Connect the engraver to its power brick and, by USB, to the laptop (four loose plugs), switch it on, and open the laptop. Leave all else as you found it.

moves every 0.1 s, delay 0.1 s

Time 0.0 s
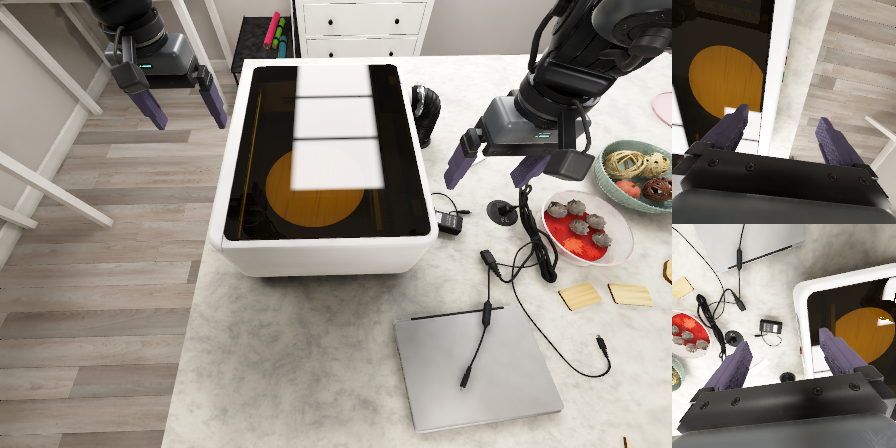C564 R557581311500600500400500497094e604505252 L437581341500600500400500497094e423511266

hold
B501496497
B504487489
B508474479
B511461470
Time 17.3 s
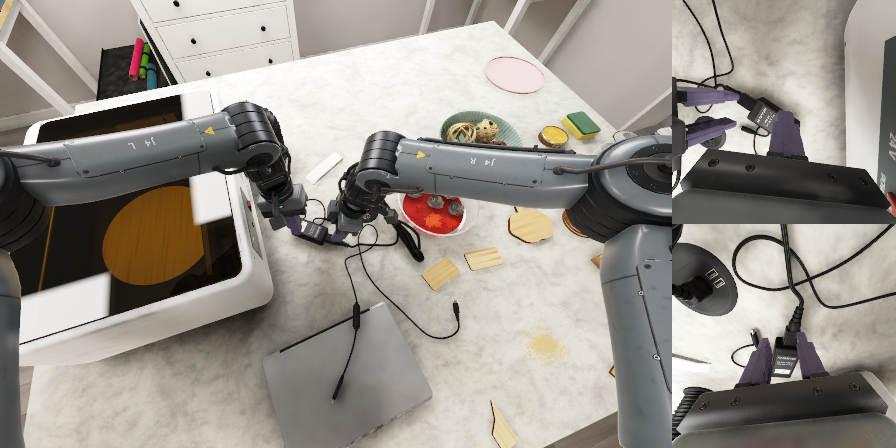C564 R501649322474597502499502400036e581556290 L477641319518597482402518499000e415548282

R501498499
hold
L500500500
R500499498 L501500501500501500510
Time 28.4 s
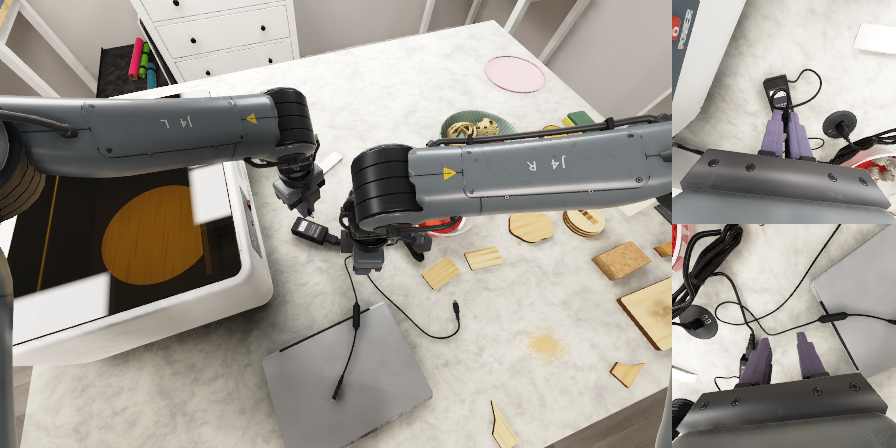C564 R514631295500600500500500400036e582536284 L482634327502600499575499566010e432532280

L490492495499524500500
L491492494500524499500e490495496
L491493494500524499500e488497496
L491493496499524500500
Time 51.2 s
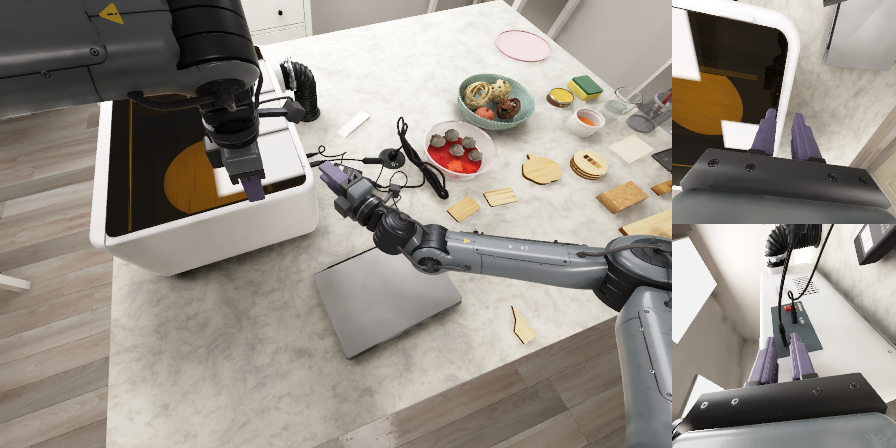C564 R494617346435509575505600492021e610586275 L464598317493600496532498405024e420511265

R514494496487500488500
R512494497486500488500e507465500
R512493498486500488500e501464503
R510493499486500488500
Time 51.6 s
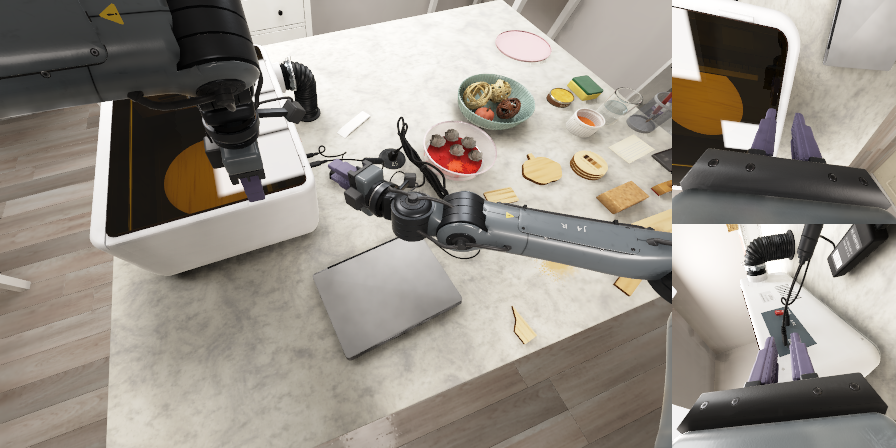C564 R500614344439535571522594473021e615571274 L464598317493600496532498405024e420511265

R508494499486500488500
R507493500486500488500
R507493500486500488500
R507492499486500488500
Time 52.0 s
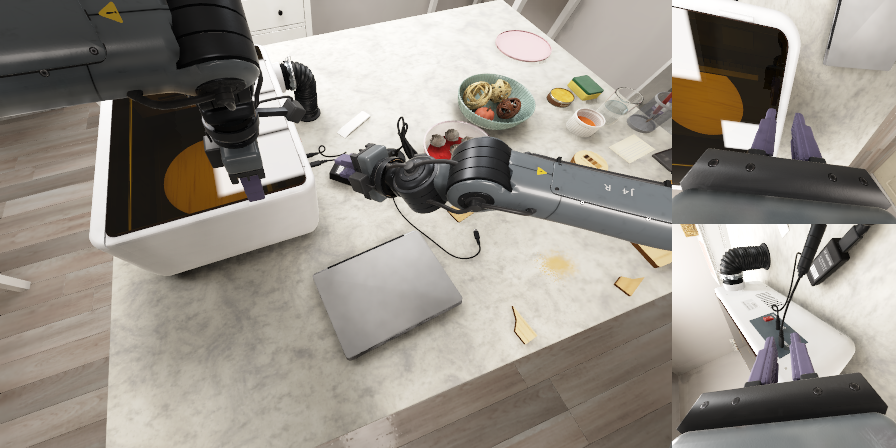C564 R504610344447558561538581455021e612558277 L464597317493600496532498405024e420511265

R507492499486500488500
R507492499486500488500
R508493499487500488500
R511495498487500489500
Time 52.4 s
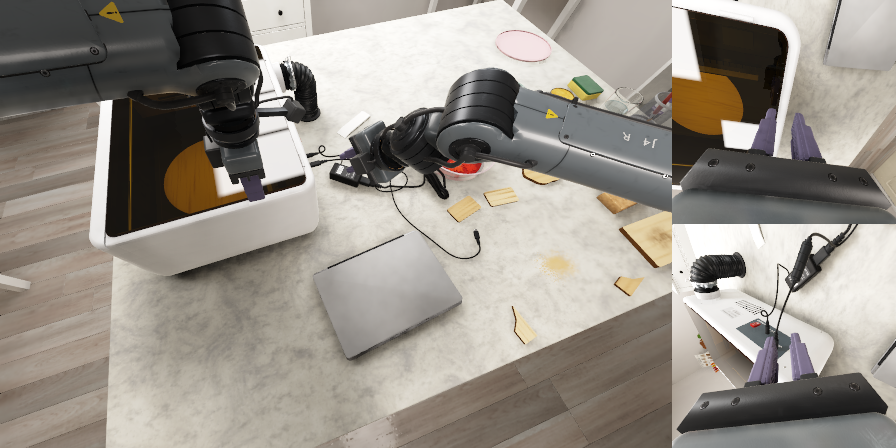C564 R507607343459578547550562440021e603547280 L464597317493600496532498405024e420511265

R517499496489501490500
R529508494493504494500e505494496
R539517492497506497500e524503489
R545521491499507499500e532509485
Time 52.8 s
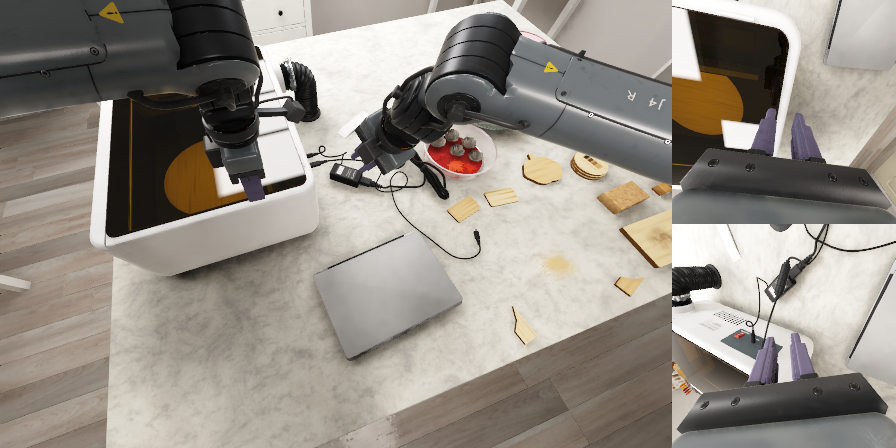C564 R515607342472589535556545430021e599542281 L463597317493600496532498405024e420511265

R545522491498510499503
R545522492497518498500
R545522492495525497500
R544521491495527498500
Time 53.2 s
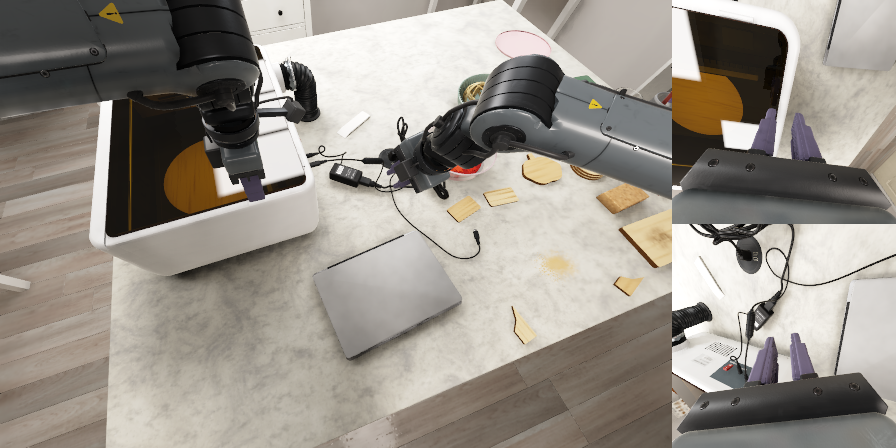C564 R535616338480591536543541420021e611546275 L464597317493600496532498405024e420511265

R544520491495528498505e510502493
R544521490494529498500e507495493
R543520491494529499500e507495493
R541519490494528500500e505494494
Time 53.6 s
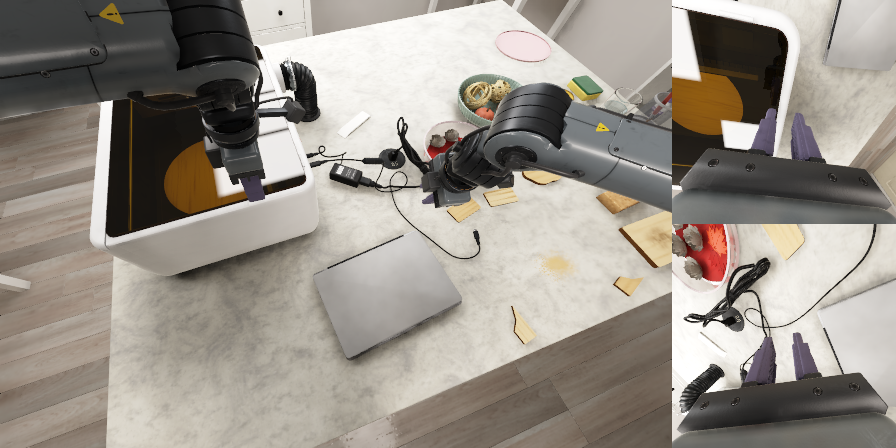C564 R555626334498594533506533406026e616547271 L464598317493600496532498405024e420511265

R540518490494528500500e506500495
R536517491494528501500e504500496
R532517491494528502503e502497497
R529513493495528502500
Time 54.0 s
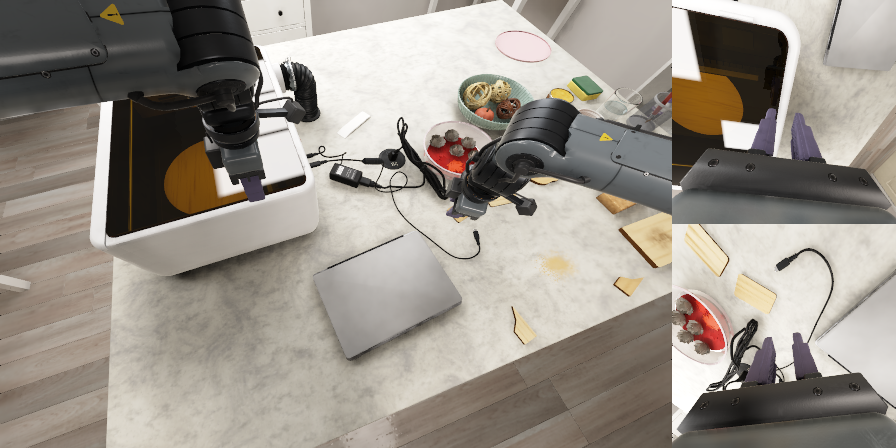C564 R573634330509597522464524410026e619546269 L464598317493600496532498405024e420511265

R525512493495528503504
R521512493495528503500e502503499
R519510494496528504500e500497499
R518508495497528504500
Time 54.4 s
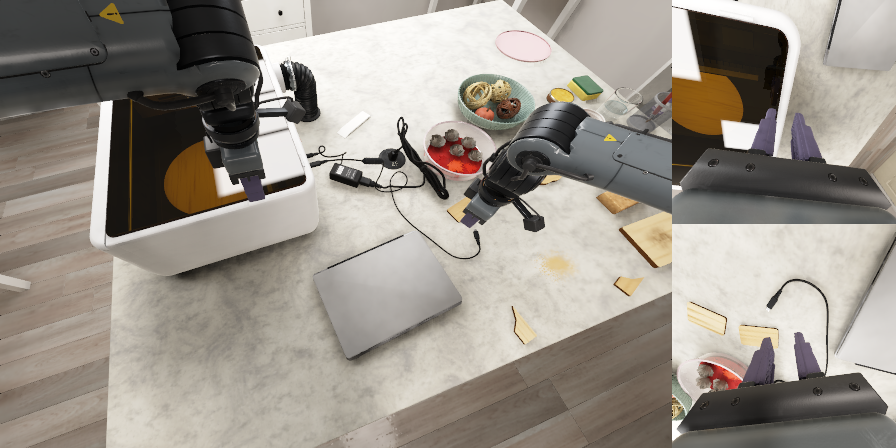C564 R584640327512599510428516432030e620548268 L464598317493600496532498405024e420511265

R518508495497528505500
R517509495497528505500
R517510495498528505503
R516509495499528506500
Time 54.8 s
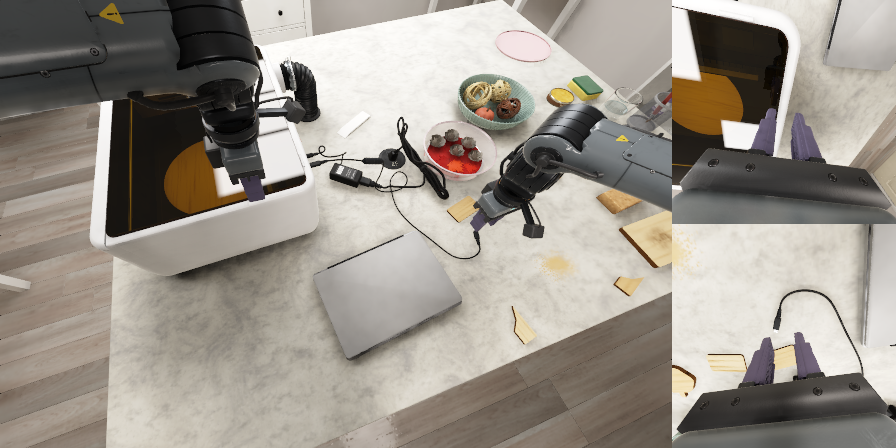C564 R592644325507600500405507469030e623550266 L464598317493600496532498405024e420511265

R516508496499526505500
R509504498499515503500
hold
hold
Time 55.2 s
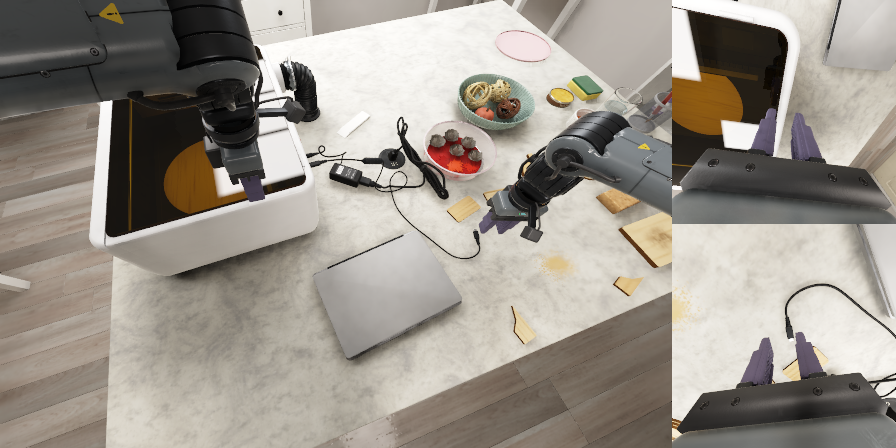C564 R598647323500600497400500504033e627554262 L464598317493600496532498405024e420511265

hold
hold
hold
R496514501501499500500
R493525502502499500500e498508504
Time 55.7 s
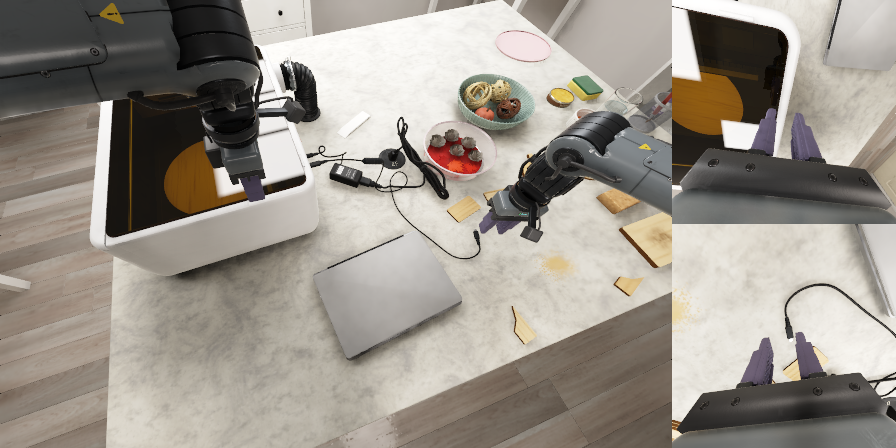C564 R598648323500600498400500503033e627554262 L464598317493600496532498405024e420511265

R494518500502499500500e498505503
R498505501
hold
R500500500
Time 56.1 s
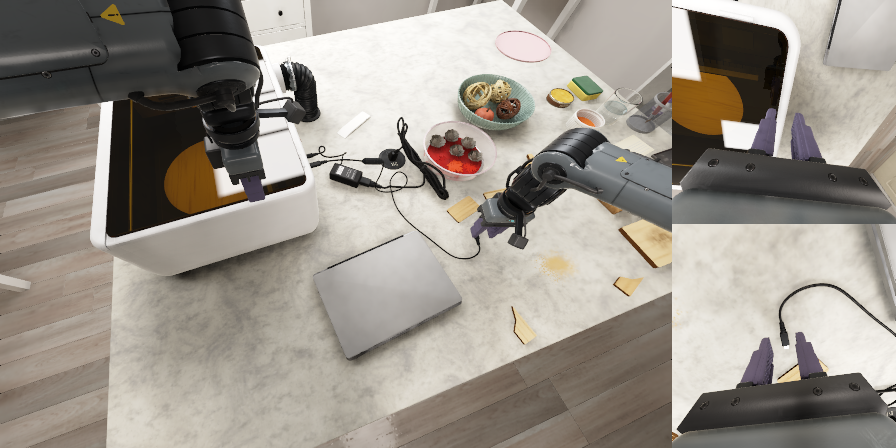C564 R596654324500600500400500502033e627557263 L464598317493600496532498405024e420512265

hold
hold
R500506500499501500488
R500512500499501500487
R499513500
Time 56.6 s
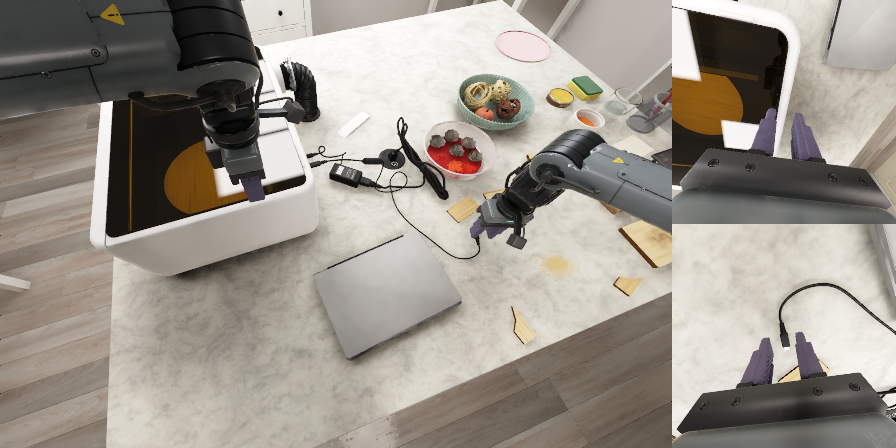C564 R596656324500600499400500503033e626557264 L464598317493600496532498405024e420512265

R500512500
R500509500
R500505500
hold
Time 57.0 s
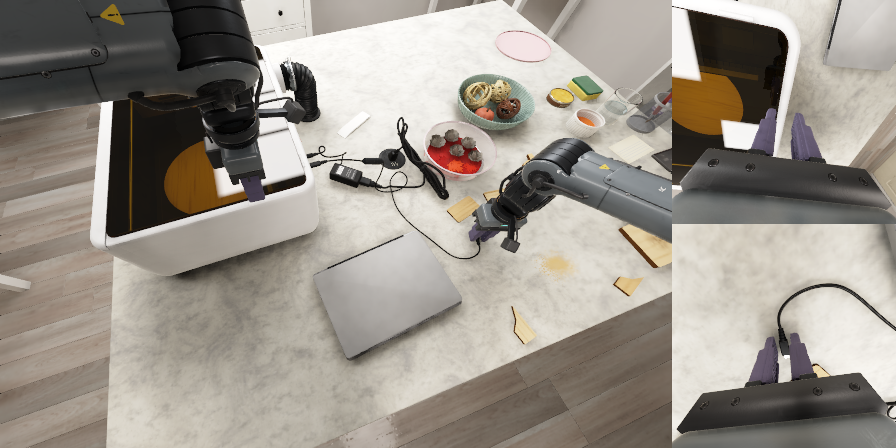C564 R596661324500600499400500503020e626560265 L464598317493600496532498405024e420512265

hold
R500500500500500499480
hold
hold
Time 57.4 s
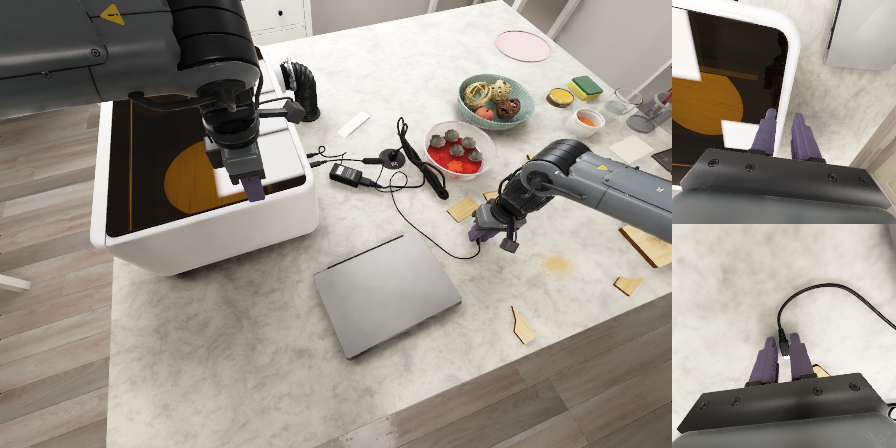C564 R596661324501600499400501503020e625560265 L464598317493600496532498405024e420512265

hold
hold
hold
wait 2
R500486500 L499493522502500496500
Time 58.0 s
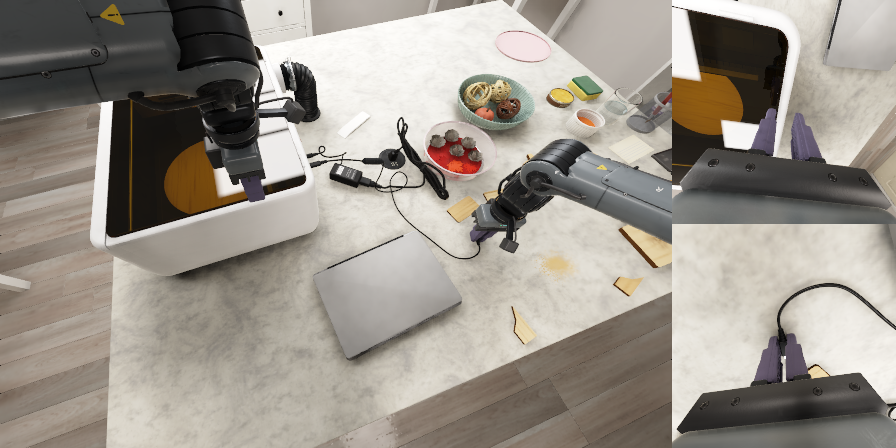C564 R596661324501600499400501503011e625560265 L464598317493600496532498405024e420512265

R498473500500498500500 L498486540504500493500
R494470503500489501500e500484498 L498489529503500495500
R490474502500479501500e496482501 L499497509
R487476501500473500500
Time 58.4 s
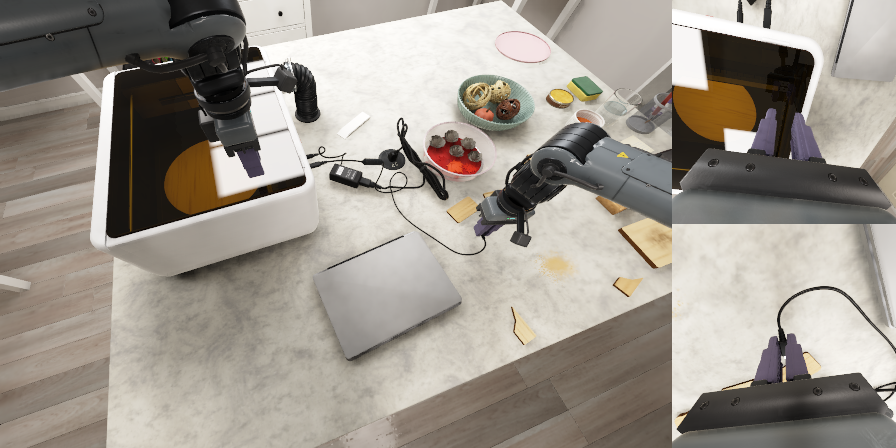C564 R594651324500600499400500491011e626556264 L463594328500600499532499405024e421513266

R485478502500471500500 L500500500501500500500
R484478504500470500500
R484479503500469500500
R483480502500469500500
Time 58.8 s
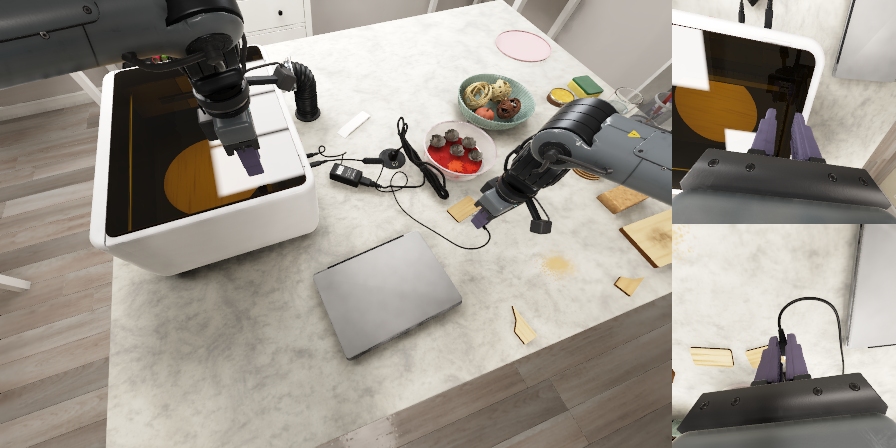C564 R588640325500600500415500448011e623549265 L463594329500600500532500405024e421513266

R483482501500470501500e492487504
R482484501500470501500e491486504
R482486500500470500500e491487504
R481488498500469500500e490489505
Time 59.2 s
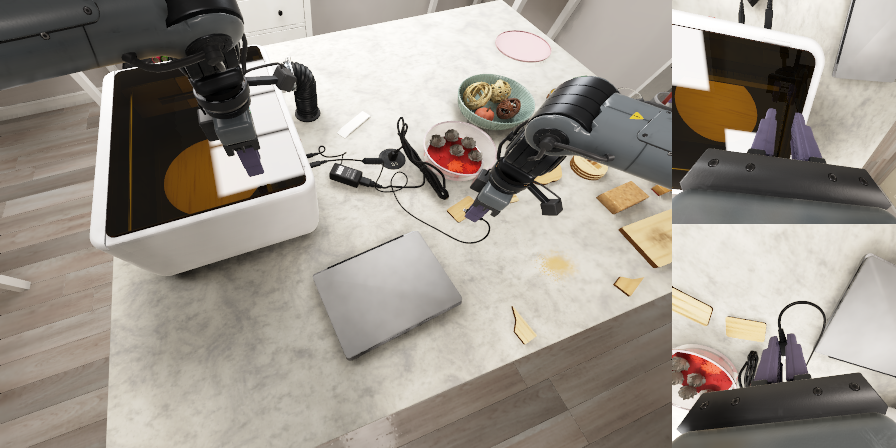C564 R580632326500600500448500415011e620543267 L463594329500600500532500405024e421513266

R480490498500469500500
R479493497500470500500
R479495496500470500500
R478497495500469500500
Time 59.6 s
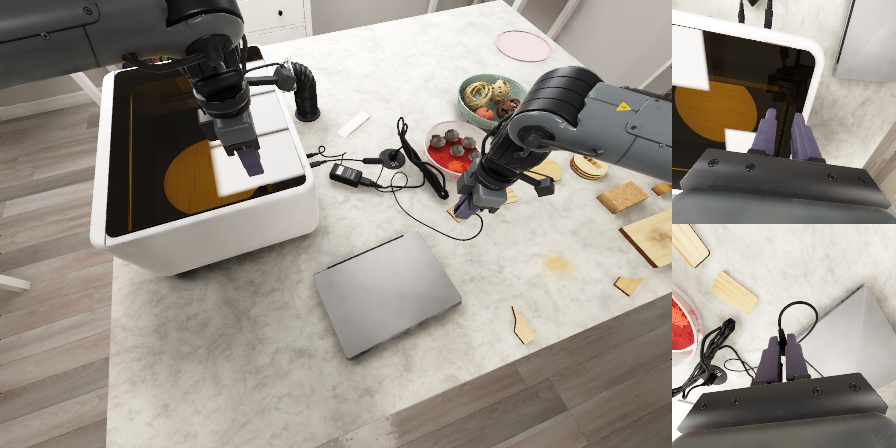C564 R571629324500600500492500400011e616539269 L463594329500600500532500405024e421513266

R477498494500470501500e489491505
R477498494500470501500
R478498494500469500500
R477498494500470500500
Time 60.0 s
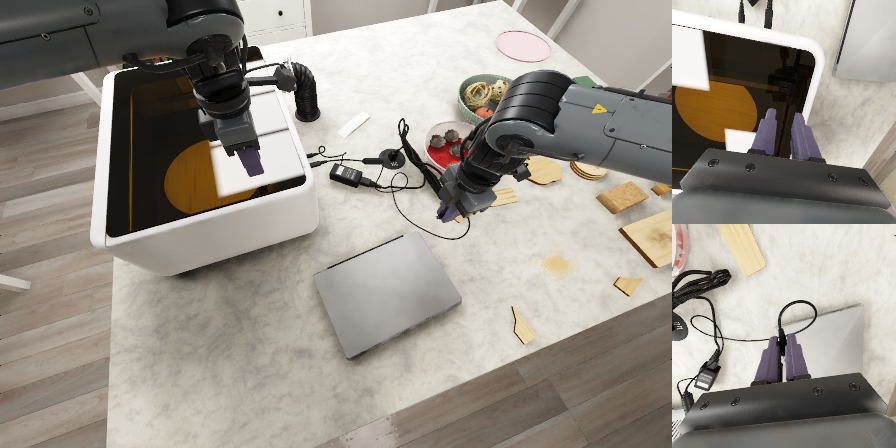C564 R562628322499600500533500406011e611536271 L463594329500600500532500405024e421513266

R477498494500470500500
R477499494500470500500
R477499494500469501500e485491505
R477499494500469501500
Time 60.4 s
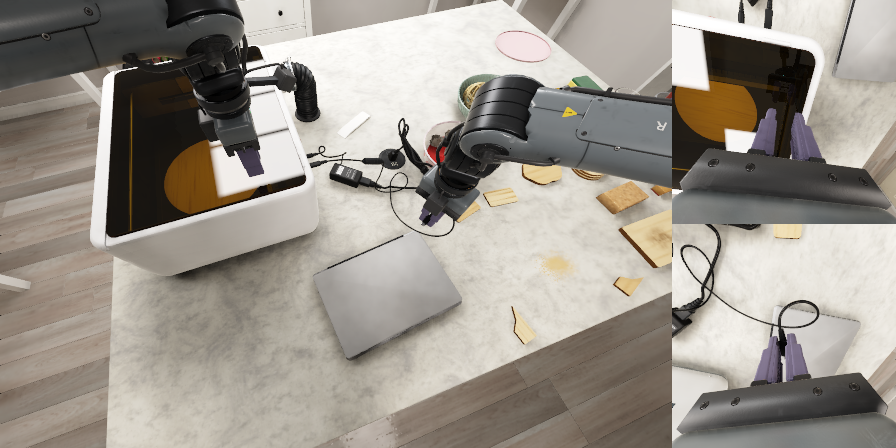C564 R550627319500600500576500435011e605534274 L463594329500600500532500405024e421513266

R478498494500470500500
R477498495500470500500
R477498495500470500500
R477499494500470500500
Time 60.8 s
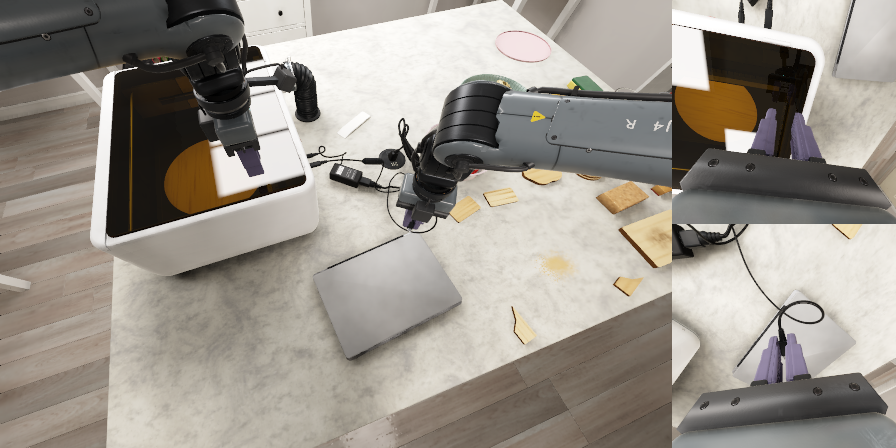C564 R540627316500600500597500477011e598530276 L463594329500600500532500405024e421513266

R476499493500469501500e482492503
R475500492500469501500e481491503
R475500492500470500500
R473500492501470500500
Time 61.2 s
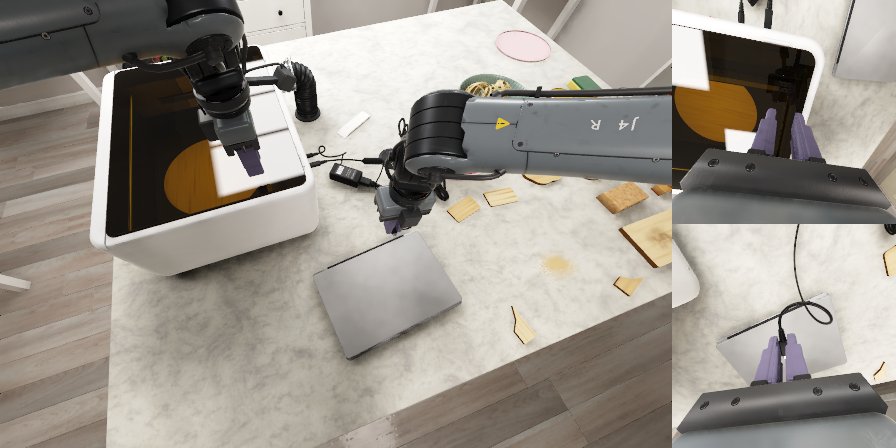C564 R530626313500600500597500525011e590527278 L463594329500600500532500405024e421513266

R472501492500470501500
R471502491500469501500
R470503490500469500500
R469503488500470500500
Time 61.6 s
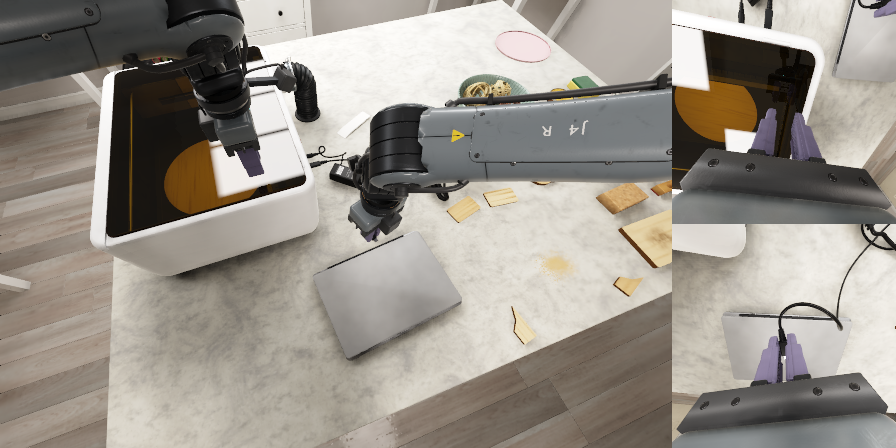C564 R517627309499600500575500566011e580525280 L463594329500600500532500405024e421513266

R468504488500470500500e471494500
R468504489500470500500
R467504488500470501500
R467504488500469501500
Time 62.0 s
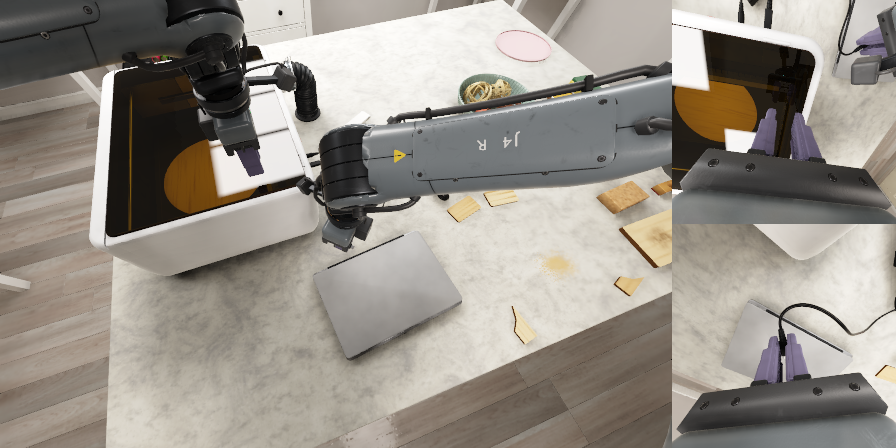C564 R503628304500600500537500593011e567523280 L463594328500600500532500405024e421513266

R468505488500469500500
R468508489500470500500
R470513490500471501500
R473523491500476501500
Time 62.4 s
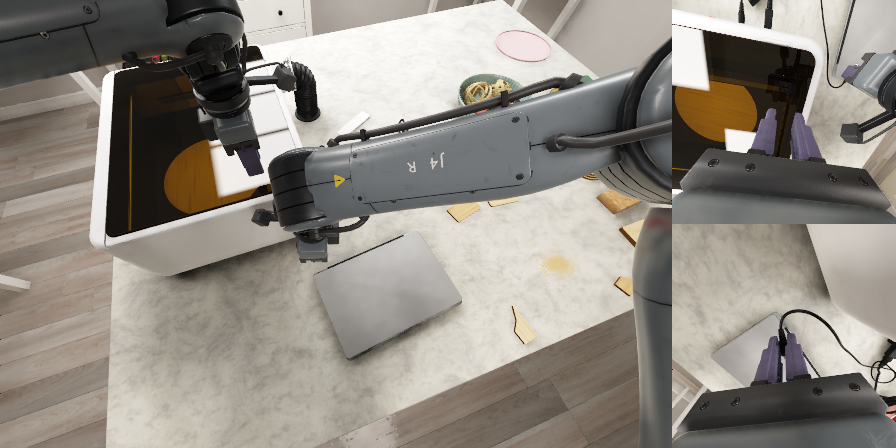C564 R489632299500600500491500600011e553523280 L463594329500600500532500405024e421513266

R477533492501483500500
R479542493501486500500
R481544494500487500500e477538510
R489528497500492500500e489530509
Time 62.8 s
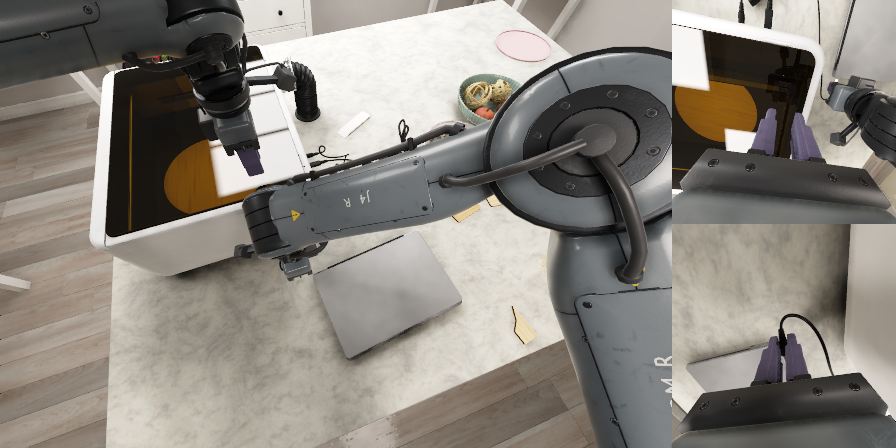C564 R478647295500600500464500593011e540531281 L463594329500600500532500405024e421513266

Re497511503
R500500501501500500500 L501500500
hold
hold
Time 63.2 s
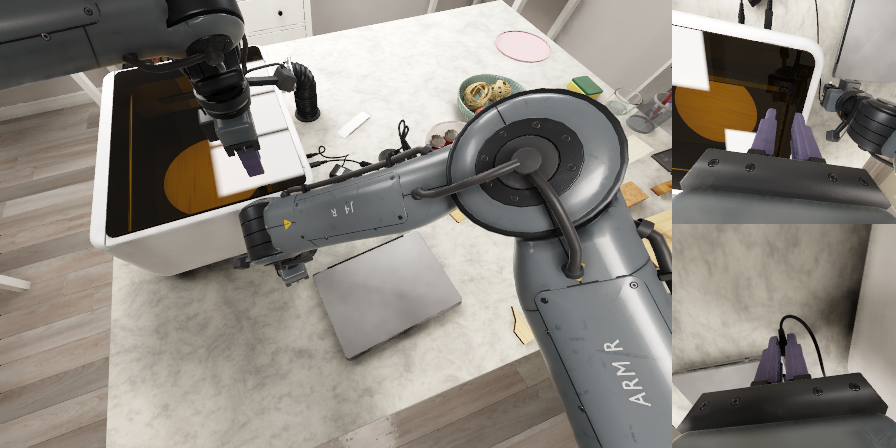C564 R477652295500600500460500592011e537539283 L463594329500600500532500405024e421513266

hold
hold
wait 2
R506505489e507509505
R511509479500499499500e512513508
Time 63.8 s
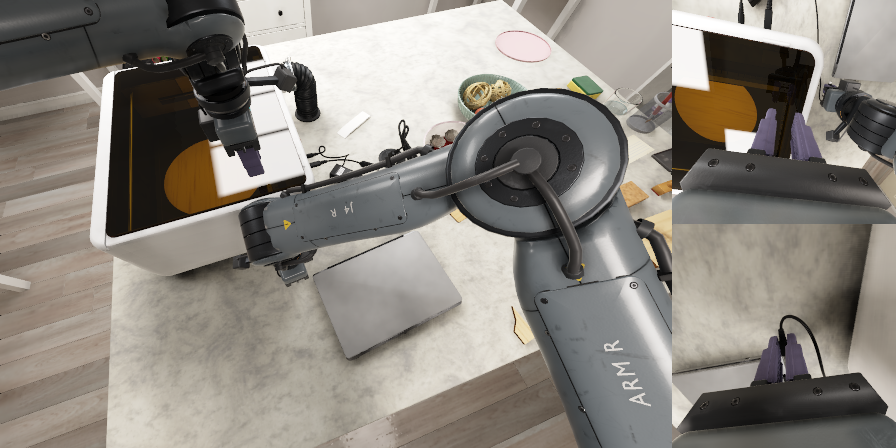C564 R477652295500600500460500592011e537538283 L463594328500600500532500405024e421513266

R512511475e510509506 L501500499
R511511476e505505503
R512512475
R512511477499499499500
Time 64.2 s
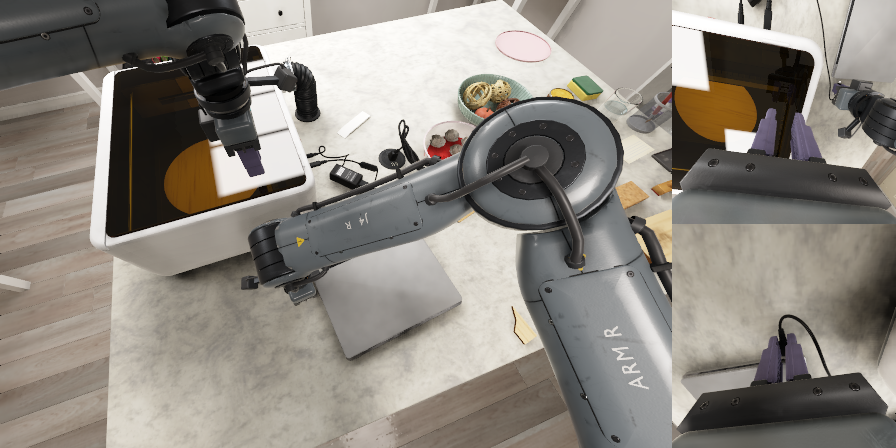C564 R482657285501600501459500591011e541542286 L463594328500600500532500405024e421513266

R508507487
R505503497
R505501502
R506500502
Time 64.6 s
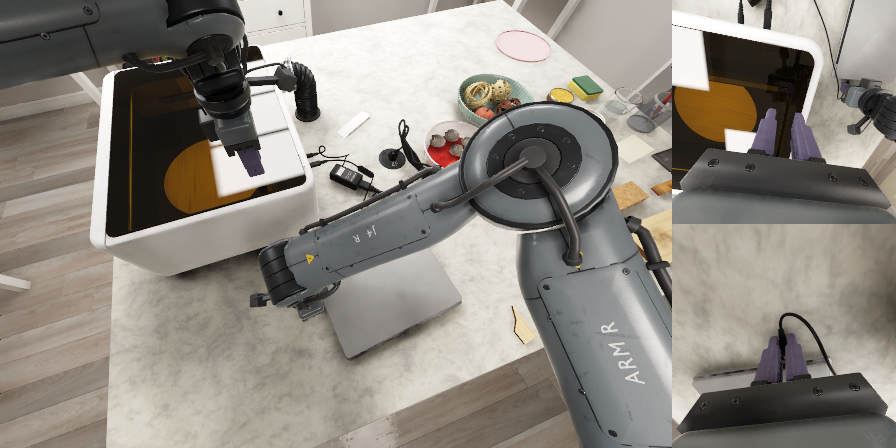C564 R485660279502600500459501591011e542544286 L463594328500600500532500405024e421513266

R506500502
R505500502
R505500502
R506500503
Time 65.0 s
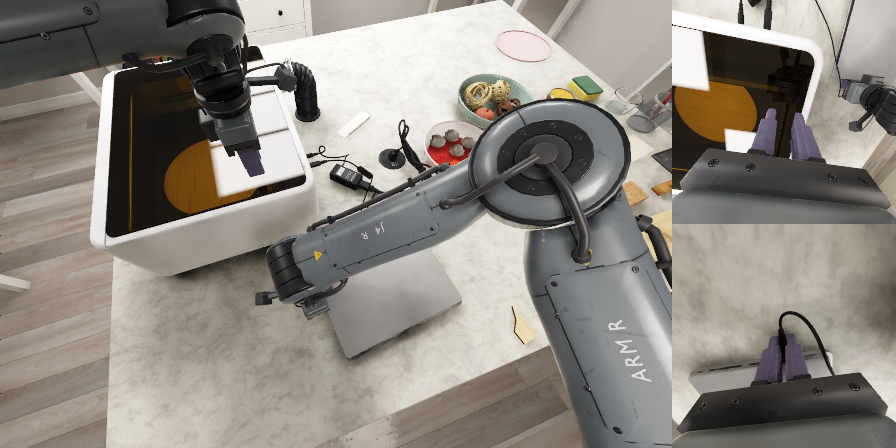C564 R488660280501600500458501591011e544544287 L463594328500600500532500405024e421513266

hold
R505500502
R503500501
R500500500
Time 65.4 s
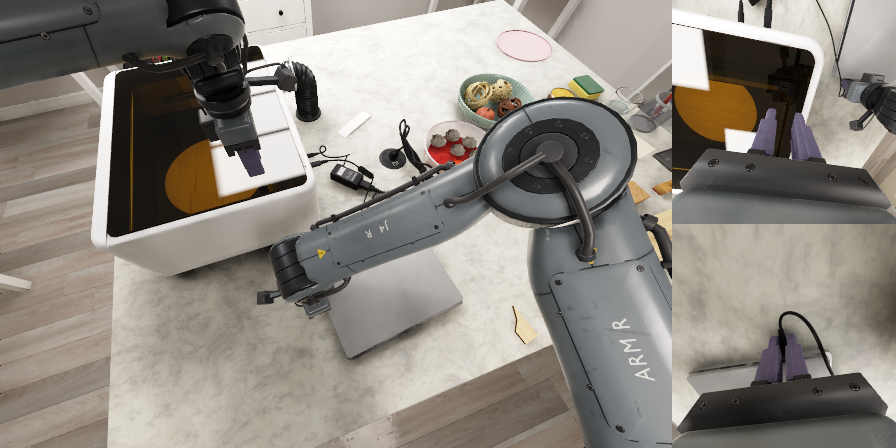C564 R488660280501600500458501591011e545544287 L463594328500600500532500405024e421513266

R500500499
hold
hold
R500500499500501499514 L500500500
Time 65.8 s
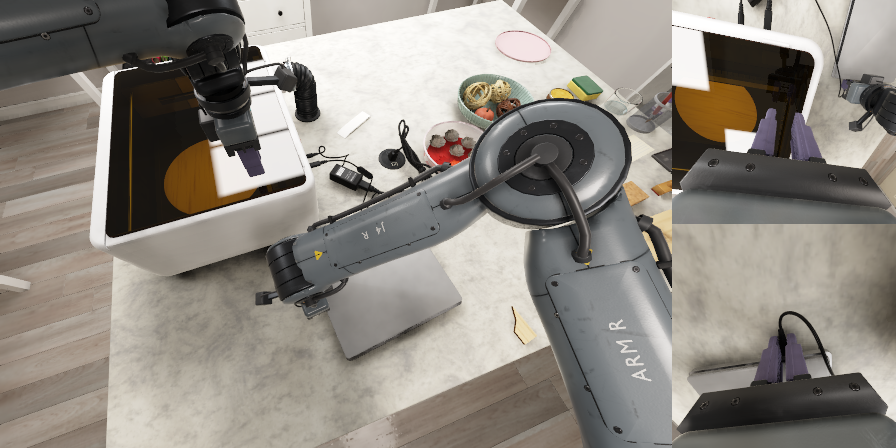C564 R488660280501600500458501591011e544544287 L463594328500600500532500405024e421513266

hold
hold
R500500499500500500500
hold
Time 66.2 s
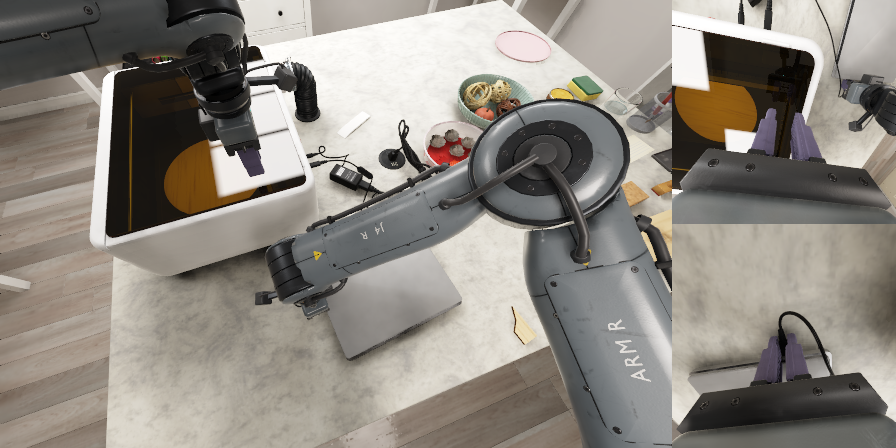C564 R488660280502600500459501591019e544544287 L463594328500600500532500405024e421513266

hold
R499493501
R497480500
R495469497
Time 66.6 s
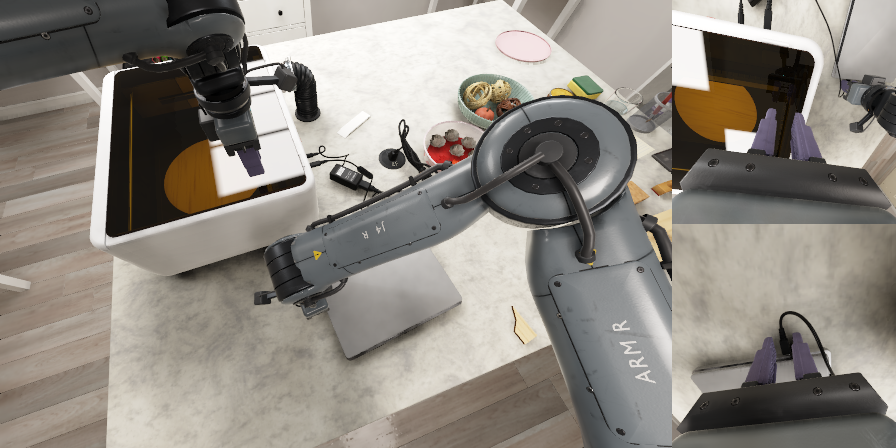C564 R487659280502600500459501591025e544543287 L463594328500600500532500405024e421513266

R492461492
R493457485
R496457480
R500458477
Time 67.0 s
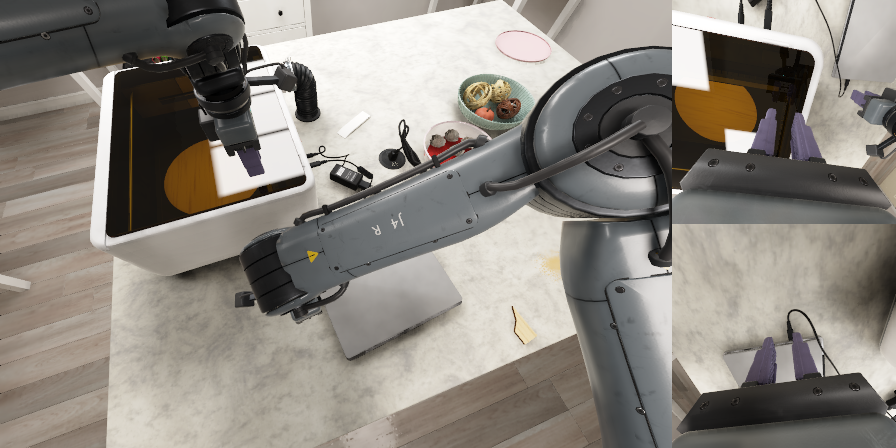C564 R484640275502600500459500591025e546533283 L463594328500600500532500405024e421513266

R501458476e507472486
R500468482
R500485491
hold
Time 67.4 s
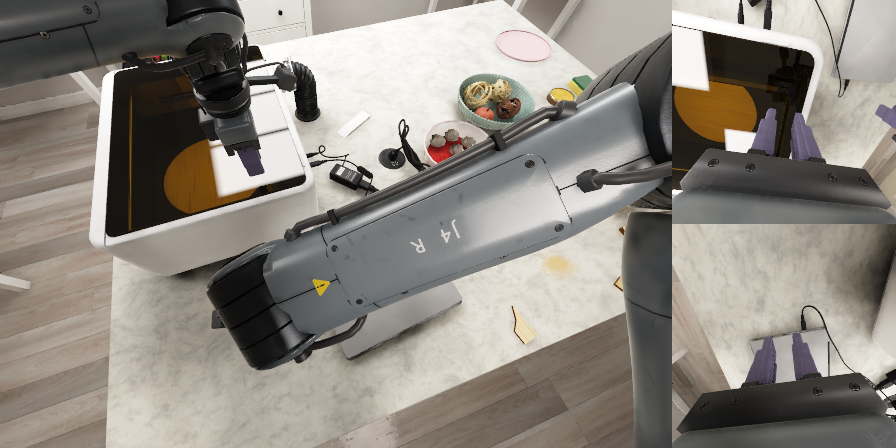C564 R485625267502600501459500591025e549521278 L463593328500600500532500405024e421512266

hold
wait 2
B501500500
B508503500
B522507500
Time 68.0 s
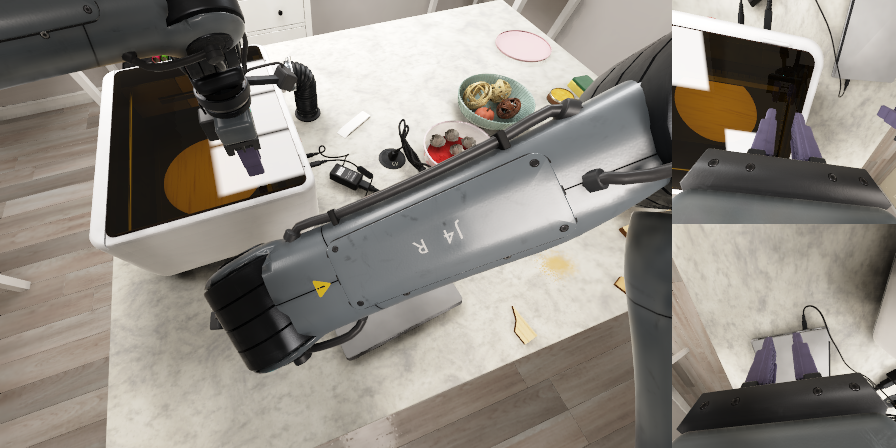C564 R485624266502600500459501591025e549521278 L463593328500600500532500405024e421512266

B536511500
B547515501
B551516501
B549516500
